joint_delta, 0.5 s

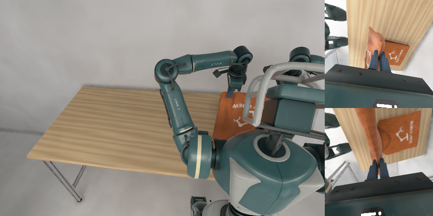R joints 126 38 -86 108 -61 102 -17, 371 -130 1213, 13 2 -99, 99 1 13, 8. L joints 140 27 -102 103 -53 90 162, 370 72 1212, 14 1 -99, 99 -1 14, 7. Torso joints 402. Base. Camera -353 262 1751, 73 14 -67, 15 -99 -4

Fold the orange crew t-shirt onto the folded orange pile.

R500499500500500500500497 L501501500501500500501497 B502457501
